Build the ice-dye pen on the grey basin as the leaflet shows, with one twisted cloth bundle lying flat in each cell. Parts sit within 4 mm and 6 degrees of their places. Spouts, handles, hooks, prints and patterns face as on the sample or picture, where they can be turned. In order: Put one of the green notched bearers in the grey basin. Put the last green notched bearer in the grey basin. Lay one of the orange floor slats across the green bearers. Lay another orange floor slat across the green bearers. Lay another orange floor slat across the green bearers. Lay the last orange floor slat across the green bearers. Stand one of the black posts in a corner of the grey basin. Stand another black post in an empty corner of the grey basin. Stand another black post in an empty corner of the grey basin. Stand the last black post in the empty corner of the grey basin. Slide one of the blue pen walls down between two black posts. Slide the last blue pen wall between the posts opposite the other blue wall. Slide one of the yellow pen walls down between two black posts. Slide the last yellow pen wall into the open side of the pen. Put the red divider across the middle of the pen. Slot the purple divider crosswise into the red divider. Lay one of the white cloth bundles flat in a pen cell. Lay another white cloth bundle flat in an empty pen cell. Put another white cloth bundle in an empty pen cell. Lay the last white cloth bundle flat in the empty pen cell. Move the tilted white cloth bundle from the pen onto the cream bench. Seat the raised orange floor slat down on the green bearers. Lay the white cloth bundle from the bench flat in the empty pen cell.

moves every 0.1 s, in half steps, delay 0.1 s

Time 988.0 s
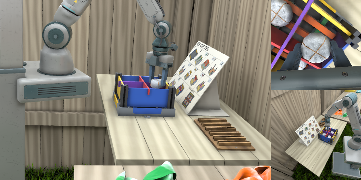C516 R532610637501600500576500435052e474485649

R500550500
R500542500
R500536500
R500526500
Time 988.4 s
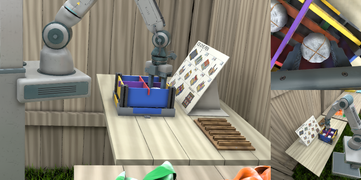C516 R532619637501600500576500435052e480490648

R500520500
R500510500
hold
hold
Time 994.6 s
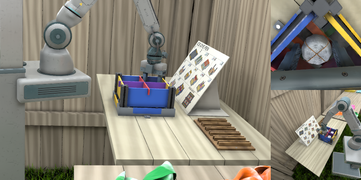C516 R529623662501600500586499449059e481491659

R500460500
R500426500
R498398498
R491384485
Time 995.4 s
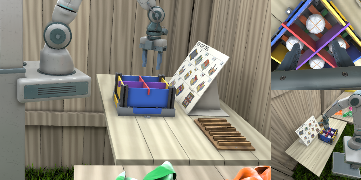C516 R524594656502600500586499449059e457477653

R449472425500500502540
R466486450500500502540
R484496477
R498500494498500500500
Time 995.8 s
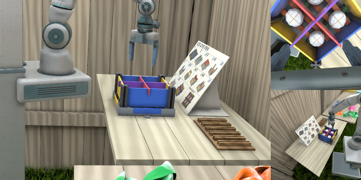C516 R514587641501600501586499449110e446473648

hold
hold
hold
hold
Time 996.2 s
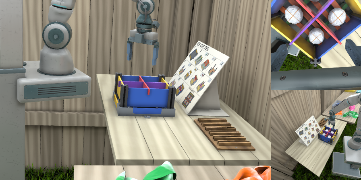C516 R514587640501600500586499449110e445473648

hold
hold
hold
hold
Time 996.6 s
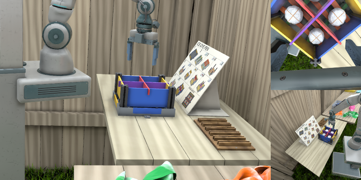C516 R514587640501600500586499449110e445473648

hold
hold
hold
hold
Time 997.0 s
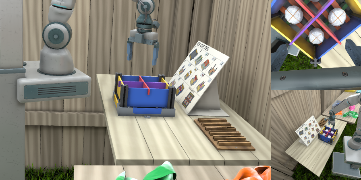C516 R514587640501600500586499449110e445473648

done
